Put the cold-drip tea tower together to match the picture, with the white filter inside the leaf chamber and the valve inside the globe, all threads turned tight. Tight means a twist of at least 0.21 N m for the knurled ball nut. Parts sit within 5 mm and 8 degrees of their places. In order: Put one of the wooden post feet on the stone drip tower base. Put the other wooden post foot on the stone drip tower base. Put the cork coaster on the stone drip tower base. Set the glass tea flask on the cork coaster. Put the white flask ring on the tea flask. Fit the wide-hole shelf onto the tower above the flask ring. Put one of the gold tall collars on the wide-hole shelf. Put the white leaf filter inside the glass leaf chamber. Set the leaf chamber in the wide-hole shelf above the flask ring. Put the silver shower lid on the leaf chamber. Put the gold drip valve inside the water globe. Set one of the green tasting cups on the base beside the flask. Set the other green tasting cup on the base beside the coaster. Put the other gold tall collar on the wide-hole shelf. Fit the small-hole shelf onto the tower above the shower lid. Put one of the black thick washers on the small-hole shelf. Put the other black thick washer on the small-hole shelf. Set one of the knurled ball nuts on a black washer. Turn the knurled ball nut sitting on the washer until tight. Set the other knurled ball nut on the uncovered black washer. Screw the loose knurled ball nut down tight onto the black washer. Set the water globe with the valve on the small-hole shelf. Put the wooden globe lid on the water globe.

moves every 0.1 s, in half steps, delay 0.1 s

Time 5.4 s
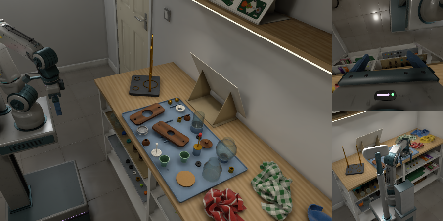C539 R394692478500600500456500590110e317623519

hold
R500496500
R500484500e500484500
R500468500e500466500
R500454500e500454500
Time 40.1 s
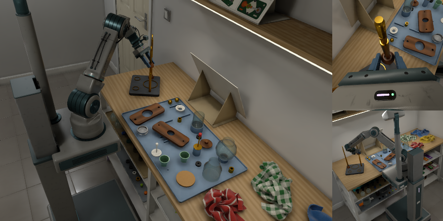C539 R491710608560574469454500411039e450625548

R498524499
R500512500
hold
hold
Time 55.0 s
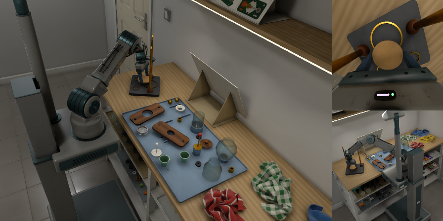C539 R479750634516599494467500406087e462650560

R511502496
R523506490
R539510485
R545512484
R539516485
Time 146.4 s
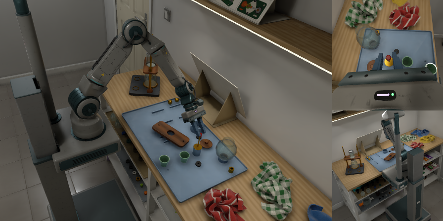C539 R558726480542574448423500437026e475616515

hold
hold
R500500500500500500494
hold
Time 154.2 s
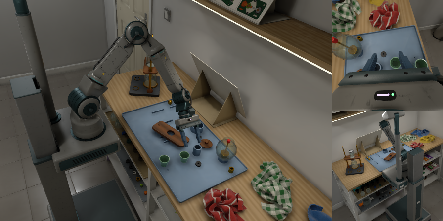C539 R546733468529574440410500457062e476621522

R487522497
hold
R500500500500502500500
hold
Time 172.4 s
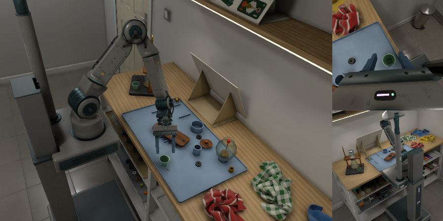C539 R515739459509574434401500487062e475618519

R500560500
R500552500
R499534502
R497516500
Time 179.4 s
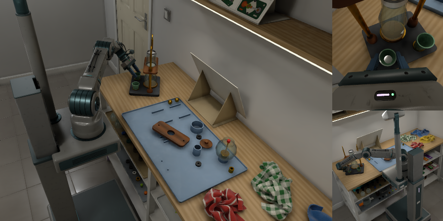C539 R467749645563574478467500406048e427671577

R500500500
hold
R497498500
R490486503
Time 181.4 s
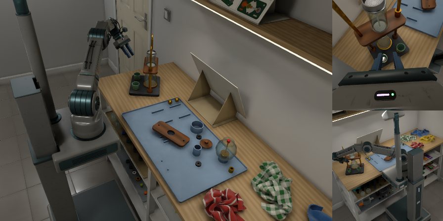C539 R457709637558575467450500413030e423651571

R500474369497566500500
R498482365500566500500
R498482365500568500500
R501482364499568502500
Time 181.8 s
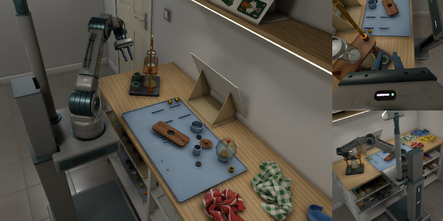C539 R457704610538575445417500444030e428634561

R504484367499568502500
R513488369500570500500
R524492370500572500500
R538500375499574502500e535456438
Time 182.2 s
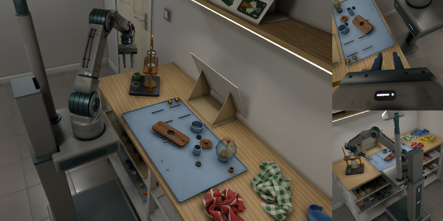C539 R459701583507575434401500489030e435619547

R551504381499574502500
R565512389500572500500
R576516397500570500500
R584520403499568502500
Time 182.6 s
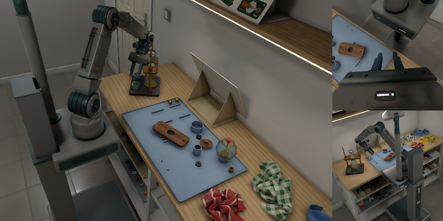C539 R470702559473575439408500540030e443611535

R586522407500566500500
R588524409500564500500
R588524409500564500500
R591524411500564500500
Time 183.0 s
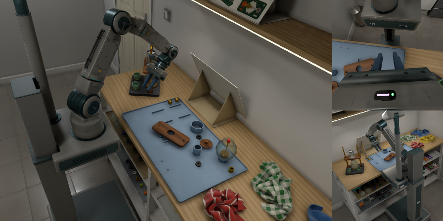C539 R488707540448574458437499578030e456612528

R591524411498564499500e574528473
R590522410498566499500e576532470
R590522410500566500500
R590522410500564500500
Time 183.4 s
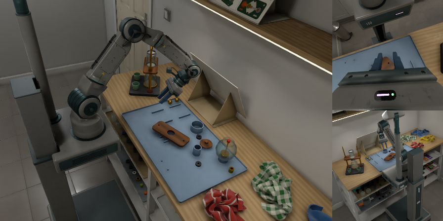C539 R507711522434574486479500598030e472617522

R591524411500564500500
R590524413501564498500
R591524411500566497500
R592524410498566499500
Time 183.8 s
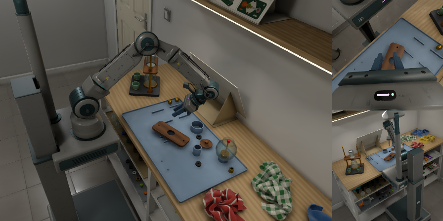C539 R526716504435574518526499597030e489626510

R592524410500564500500
R593524412500564500500e557562420
R593522412500566500500e548562418
R593522412500566500500
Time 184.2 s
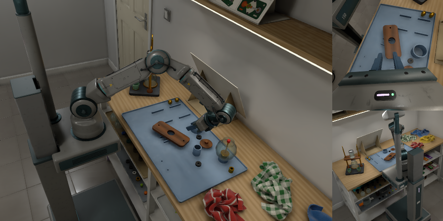C539 R546721485450574544567500575030e502638494

R594524411500566497500
R595524409500566497500
R594524411500566500500
R596524412500566500500
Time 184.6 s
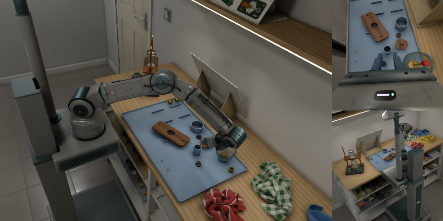C539 R566726466476574562593500536030e509651475

R597526413500566497500
R597530426500564497500
R595538449500560500500
R583550493500546500500
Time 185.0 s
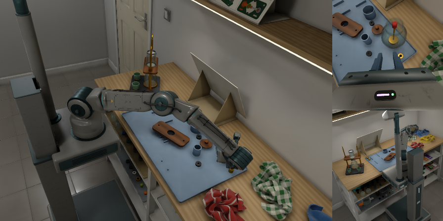C539 R585732449506574567600500491030e510664458

R568554532500530497500
R546544548500516497500
R527530541
R510514523e505506524
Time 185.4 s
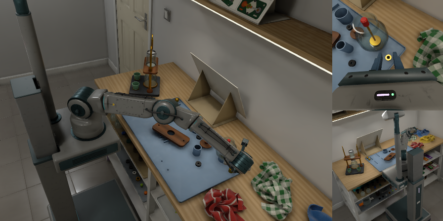C539 R597742454519574564596500472030e512674457

hold
hold
hold
hold
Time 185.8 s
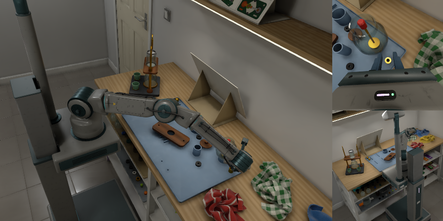C539 R598743456519574564596500472030e513674459

hold
R499516502
R497534500
R497552500
R498558499
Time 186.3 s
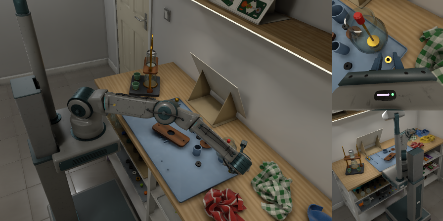C539 R597747456519574564596500472030e513676459

R498550499
R500534500
R500514500
hold
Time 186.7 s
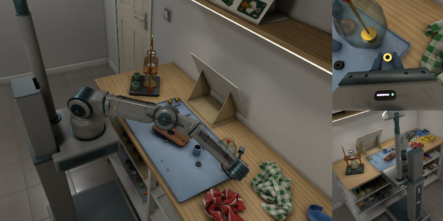C539 R597756456519574564596500472030e513683458

hold
hold
R500500500500500500494
hold
R500500500500500500494
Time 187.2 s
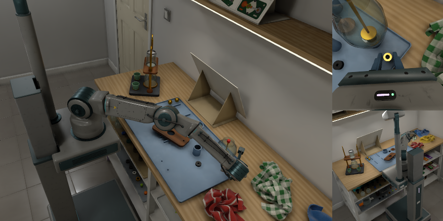C539 R597756456519574564596500472024e513683458

hold
R498492499
R498476493
R494450485
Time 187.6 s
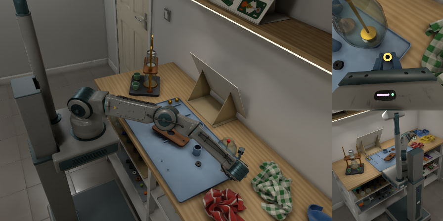C539 R597756455519574564596500472023e513683458

R491420478
R491394478
R494378488
R491374505499492502500
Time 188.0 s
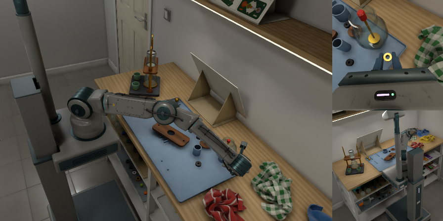C539 R596741452519574564596499472023e512673457

R482378527496480502500e491444521
R469398554493462502500
R452428582490444500500
R442454599488430499500
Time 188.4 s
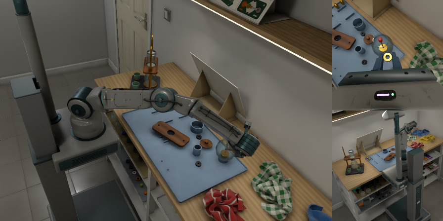C539 R592717456510576564599500485023e510660461

R434466608487422500500
R435474611486418499500
R433474613488418496500
R432476612488418493500e479456613
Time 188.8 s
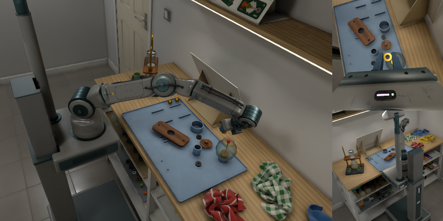C539 R580709477479582554593499537023e510652477

R433474610489418491500e468454617
R435474611490418490500
R436474610493418490500
R436474610494418488500
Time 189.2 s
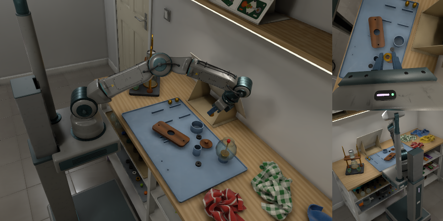C539 R566703500460587529557499582023e503642500

R439474609495420486500
R439474609497420488500
R437474608500420487500e423456574
R439472609501420488500
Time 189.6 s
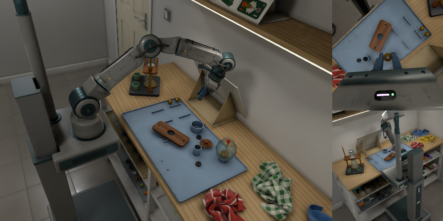C539 R553698523460592502503500600023e489631518

R437472611503420492500
R437472611502418497500
R440474610500418500500
R439472612499420502500
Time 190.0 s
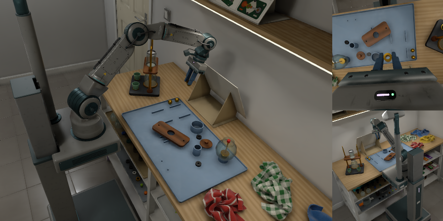C539 R539693545470594482447499585023e474624529

R439472612498420503500
R439472609495420504500
R440472608490420503500
R440474610488422503500e456522557
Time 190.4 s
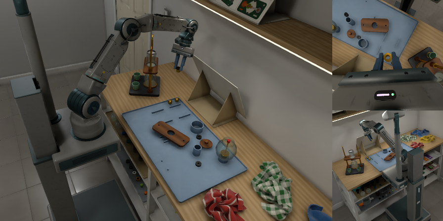C539 R527687568484593466409500541023e464623538

R440474610486422502500e455528559
R440474610487420500500e454530556
R441474609487420497500e453530552
R443472610488420496500
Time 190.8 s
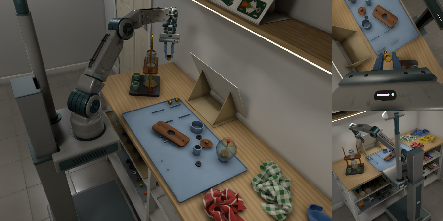C539 R514681591506589455401500485023e455628549

R442474612486420495500
R442472612489420491500
R442472612490420490500
R442472612493420490500
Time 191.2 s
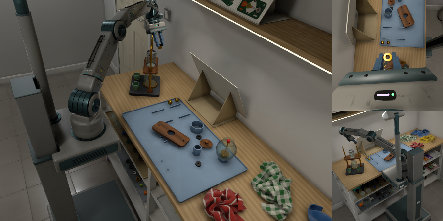C539 R502676614536584459425500434023e444635558

R442474614494420488500
R446474610494426488500
R450476598497432488500
R461482576499446492500
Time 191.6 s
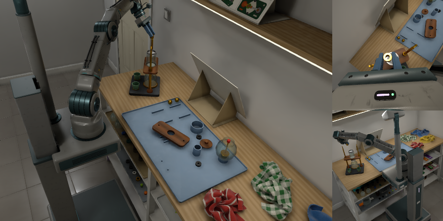C539 R489670637560578482472499404023e434639564

R473486552502462494500
R484492533501476496500
R491494521500486497500
R494496511500492500500
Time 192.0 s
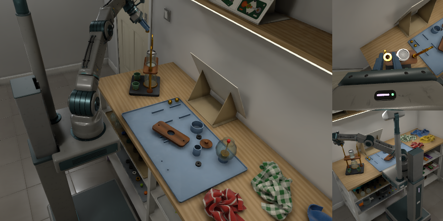C539 R483667650566575501502500400023e429638564

hold
hold
hold
R500500500
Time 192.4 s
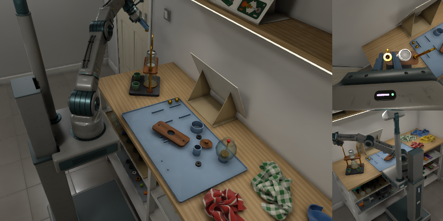C539 R482667651566575503505499400023e429638564

hold
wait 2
R516504499
R530508500
R543516500
